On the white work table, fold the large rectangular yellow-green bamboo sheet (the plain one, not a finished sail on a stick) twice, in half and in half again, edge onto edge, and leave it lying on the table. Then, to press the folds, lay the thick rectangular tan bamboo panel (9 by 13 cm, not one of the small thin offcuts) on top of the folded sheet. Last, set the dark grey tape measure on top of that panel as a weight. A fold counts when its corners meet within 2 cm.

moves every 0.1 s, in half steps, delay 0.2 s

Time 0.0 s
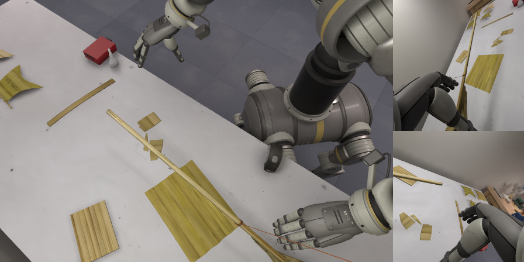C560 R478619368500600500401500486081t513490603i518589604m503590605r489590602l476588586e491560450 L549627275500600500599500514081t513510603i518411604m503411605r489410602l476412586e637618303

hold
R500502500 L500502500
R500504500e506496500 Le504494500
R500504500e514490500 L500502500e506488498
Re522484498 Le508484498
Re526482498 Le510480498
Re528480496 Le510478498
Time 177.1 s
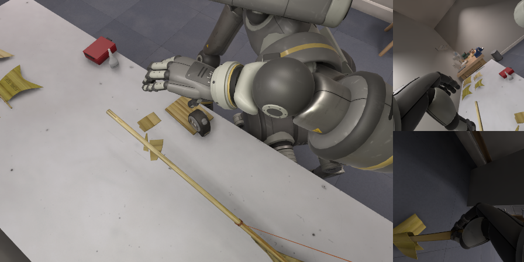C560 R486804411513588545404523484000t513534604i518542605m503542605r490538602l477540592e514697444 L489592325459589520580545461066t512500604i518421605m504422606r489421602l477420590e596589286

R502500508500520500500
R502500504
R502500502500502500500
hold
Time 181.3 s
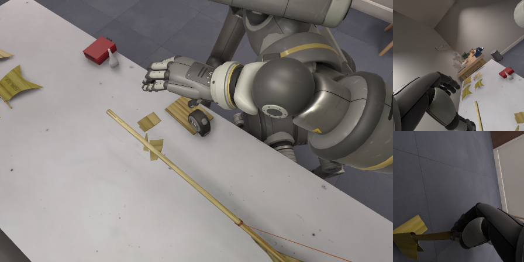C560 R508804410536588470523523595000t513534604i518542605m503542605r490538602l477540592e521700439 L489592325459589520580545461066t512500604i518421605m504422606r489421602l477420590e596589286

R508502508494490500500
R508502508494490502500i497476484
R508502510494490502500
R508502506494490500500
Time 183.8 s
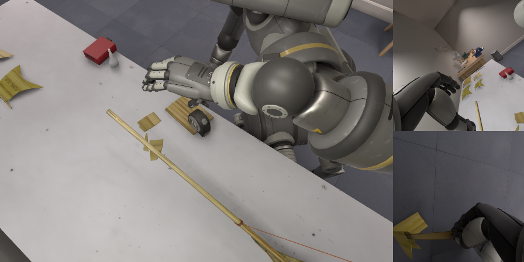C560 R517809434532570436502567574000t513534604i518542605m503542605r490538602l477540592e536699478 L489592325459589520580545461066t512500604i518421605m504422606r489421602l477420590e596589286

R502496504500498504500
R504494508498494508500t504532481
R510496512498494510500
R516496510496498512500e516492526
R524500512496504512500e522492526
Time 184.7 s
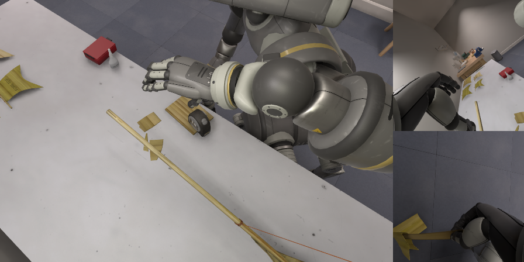C560 R523809438522571433494570571000t513534604i518542605m503542605r490538602l477540592e543697485 L489592325459589520580545461066t512500604i518421605m504422606r489421602l477420590e596589286

hold
hold
hold
R498504506496498500500
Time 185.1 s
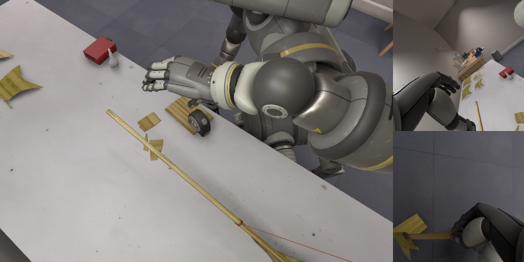C560 R524809438520570432494570571000t513534604i518542605m503542605r490538602l477540592e545696486 L489592325459589520580545461066t512500604i518421605m504422606r489421602l477420590e596589286

R498510512492494502500
R500516520488488504500
R500520526484486506500
R498520532480486506500
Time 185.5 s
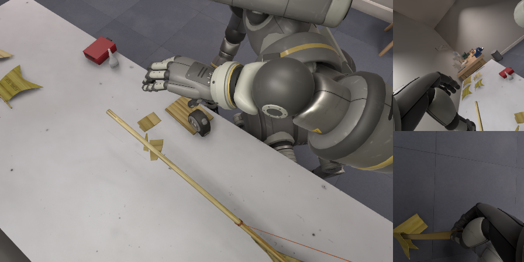C560 R524811440522567429490574567000t513534604i518542605m503542605r490538602l477540592e543696486 L490592325459589520580545461066t512500604i518421605m504422606r489421602l477420590e596589286

R500520532482488506500
R500518526486492506500
R500512518490494506500
R498506510e496502492
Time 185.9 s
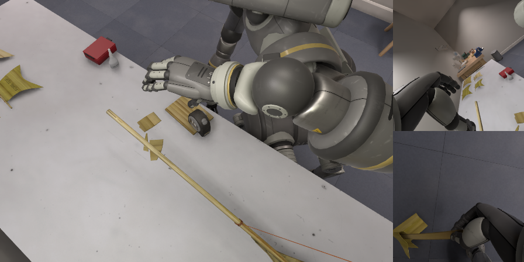C560 R525815447525559423481581555000t513534604i518542605m503542605r490538602l477540592e539697484 L489592325459589520580545461066t512500604i518421605m504422606r489421602l477420590e596589286

hold
hold
hold
R496504494498494504500
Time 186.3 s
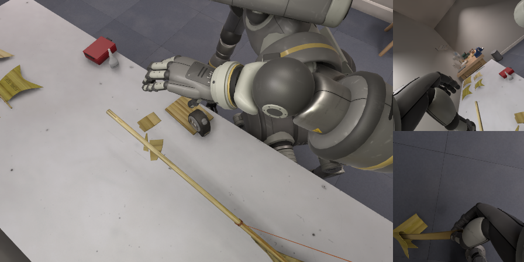C560 R524816448525557422479582554000t513534604i518542605m503542605r490538602l477540592e539697483 L489592325459589520580545461066t512500604i518421605m504422606r489421602l477420590e596589286

R490506486498488506500
R486510480500482510500
R484512480500478514500
R490510486496476518500
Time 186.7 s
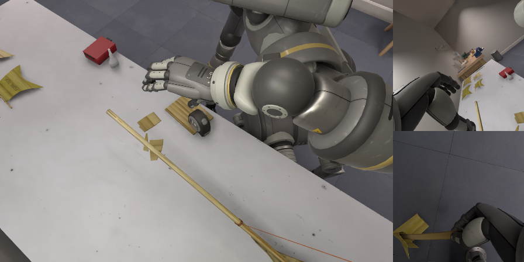C560 R522817445529558424471581551000t513534604i518542605m503542605r490538602l477540592e538698480 L489592325459589520580545461066t512500604i518421605m504422606r489421602l477420590e596589286

R494506494494476520500
R500506498494480518500
R500504500496486512500
R502502500498494506500
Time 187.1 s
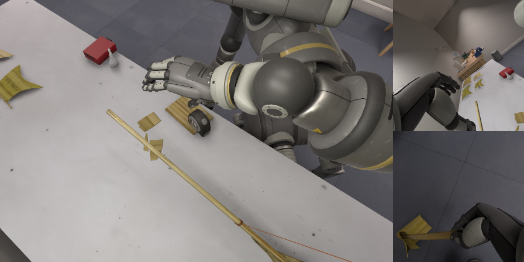C560 R521819444533560427452577542000t513534604i518542605m503542605r490538602l477540592e540700474 L490592325459589520580545461066t512500604i518421605m504422606r489421602l477420590e596589286

hold
hold
hold
hold
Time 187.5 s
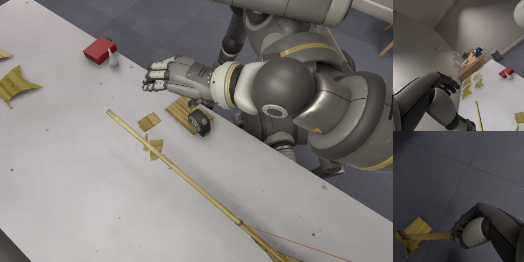C560 R521820444534560428449576540000t513534604i518542605m503542605r490538602l477540592e540701473 L489592325459589520580545461066t512500604i518421605m504422606r489421602l477420590e596589286

R494496504502502494500
R492490508506506488500
R488486514510512482500
R488482516512516478500
R486478506514516478500
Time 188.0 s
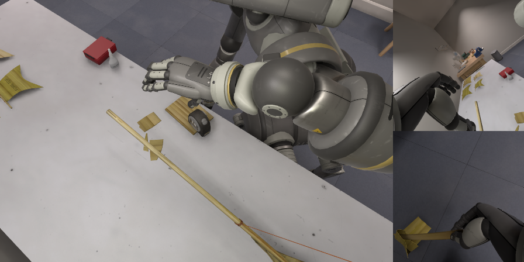C560 R520818445535560429455578544000t513534604i518542605m503542605r490538602l477540592e537699478 L489592325459589520580545461066t512500604i518421605m504422606r489421602l477420590e596589286

R486478492518516480500
R484476482520514482500
R482472474524514484500
R478470466528514486500
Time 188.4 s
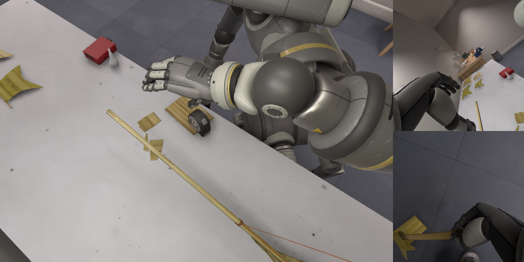C560 R517814445537563432473578557000t513534604i518542605m503542605r490538602l477540592e530695484 L490592325459589520580545461066t512500604i518421605m504422606r489421602l477420590e596589286

R480470458530512488500
R484472454530510490500
R488476452528510492500
R489478450528510492500
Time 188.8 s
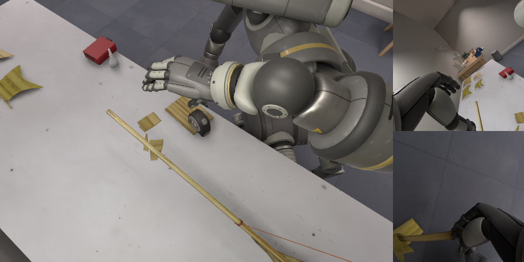C560 R513807437538574444487564576000t513534604i518542605m503542605r490538602l477540592e526695482 L489592325459589520580545461066t512500604i518421605m504422606r489421602l477420590e596589286

R489480450528508492500
R490480454526506494500
R494484462522506494500
R496490474516504496500e482502464
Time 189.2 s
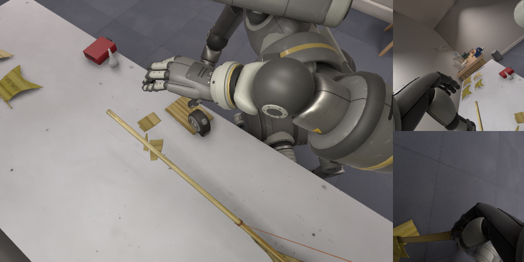C560 R510803427539581456495550587000t513534604i518542605m503542605r490538602l477540592e522698471 L489592325459589520580545461066t512500604i518421605m504422606r489421602l477420590e596589286

R496494488
hold
hold
hold
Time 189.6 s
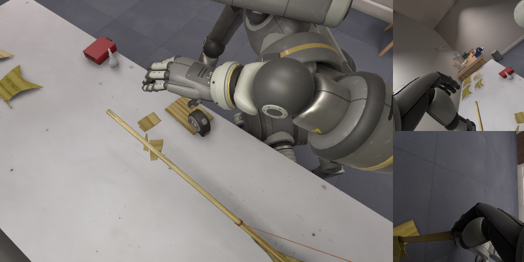C560 R509801423540584463498541591000t513534604i518542605m503542605r490538602l477540592e520698467 L489592325459589520580545461066t512500604i518421605m504422606r489421602l477420590e596589286

R502494494502502498500
R502484488506504498500
R502478482506506498500
R504476480506506498500
R506476478508504498500
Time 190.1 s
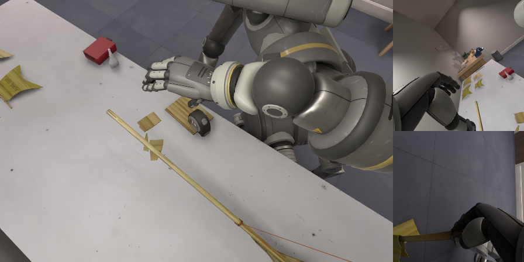C560 R510798422540584464500539592000t513534604i518542605m503542605r490538602l477540592e519698466 L490592325459589520580545461066t512500604i518421605m504422606r489421602l477420590e596589286

R506478480508504498500
R514484484
R520492490504502498500
R520496492
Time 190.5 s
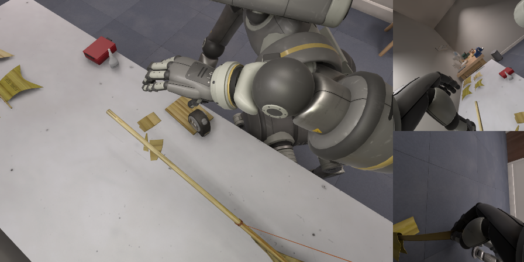C560 R512793417540586467504534594000t513534604i518542605m503542605r490538602l477540592e519698465 L489592325459589520580545461066t512500604i518421605m504422606r489421602l477420590e596589286

R516498492
R510500496
hold
hold
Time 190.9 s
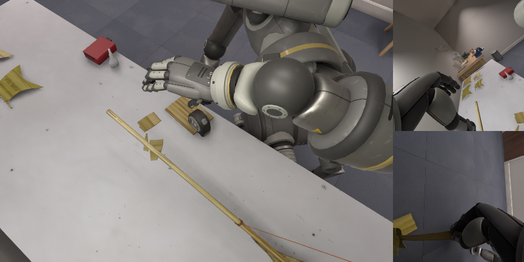C560 R515793415540586468505533594000t513534604i518542605m503542605r490538602l477540592e521699464 L490592325459589520580545461066t512500604i518421605m504422606r489421602l477420590e596589286

hold
R504504496502504500500
R506508494502506498500
R504514492500506498500
R500518492
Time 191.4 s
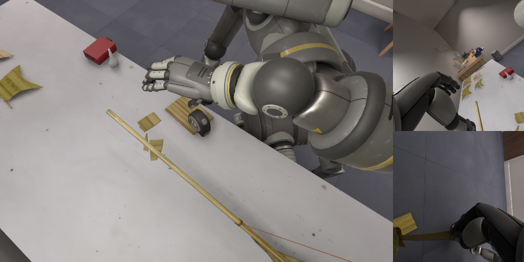C560 R516793415540586468507532594000t513534604i518542605m503542605r490538602l477540592e521699463 L490592325459589520580545461066t512500604i518421605m504422606r489421602l477420590e596589286

R500520492
R498522492
R496522494
R496522492
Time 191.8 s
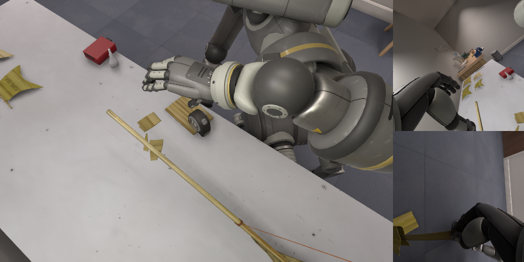C560 R516797413540585467509532594000t513534604i518542605m503542605r490538602l477540592e522700458 L489592325459589520580545461066t512500604i518421605m504422606r489421602l477420590e596589286

R496522492
R498520492
R498518492
R498516494
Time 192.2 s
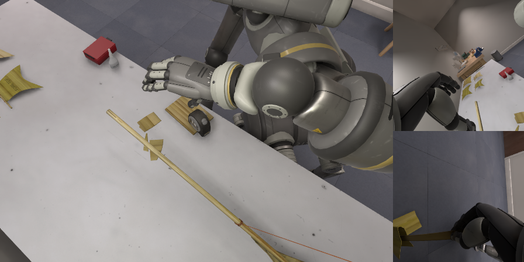C560 R515803411540585467509532594000t513534604i518542605m503542605r490538602l477540592e522700451 L489592325459589520580545461066t512500604i518421605m504422606r489421602l477420590e596589286

hold
hold
hold
R500502500
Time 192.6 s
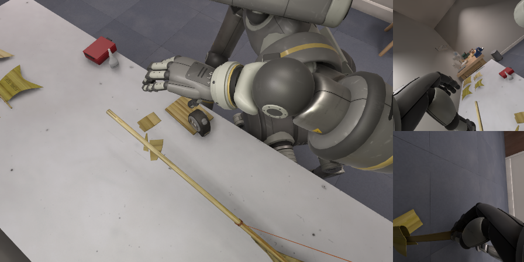C560 R515805410540585467509532594000t513534604i518542605m503542605r490538602l477540592e522700448 L490592325459589520580545461066t512500604i518421605m504422606r489421602l477420590e596589286

hold
hold
R498502508496498500500
R496506518490494502500
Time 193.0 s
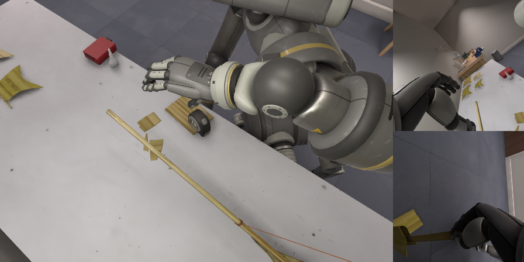C560 R515805411540585467509533594000t513534604i518542605m503542605r490538602l477540592e522700447 L490592325459589520580545461066t512500604i518421605m504422606r489421602l477420590e596589286

R494512530482488504500
R492514540478484506500e501498560
R496514546476488506500e503496568
R502514548474494506500e511494568
